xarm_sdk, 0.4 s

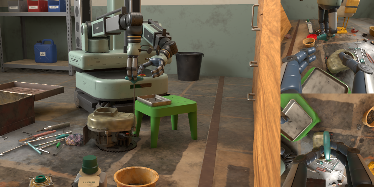R 655 -233 342, 2 -3 -100, 79 -62 3, 10, tips 0 -14 145, 12 13 146, -12 12 147. L 598 -134 344, 43 -81 -41, -88 -47 -1, 60, tips 0 39 145, 12 -38 147, -12 -38 146. Camera 1989 -900 585, -87 45 -21, 46 89 0
right.set_servo_cartesian([654.7, -232.7, 341.8, 178.1, 0.9, 51.9])
right.set_gripper_position(65)
right.move_thumb(0.0, -14.1, 144.7)
right.move_index(11.5, 12.8, 146.2)
right.move_middle(-11.5, 12.5, 146.6)
left.set_servo_cartesian([598.5, -133.9, 344.3, -179.1, -66.0, -63.0])
left.set_gripper_position(405)
left.move_thumb(0.0, 39.2, 145.5)
left.move_index(11.5, -38.2, 146.6)
left.move_middle(-11.5, -37.8, 146.4)

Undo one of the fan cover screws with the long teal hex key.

right.set_servo_cartesian([654.8, -232.8, 339.4, 178.1, 0.9, 51.9])
right.set_gripper_position(0)
right.move_thumb(0.0, 14.5, 128.4)
right.move_index(11.5, -10.0, 134.4)
right.move_middle(-11.5, -11.3, 134.7)
left.set_gripper_position(407)
left.move_thumb(0.0, 39.0, 144.9)
left.move_index(11.5, -38.5, 146.3)
left.move_middle(-11.5, -38.4, 146.3)
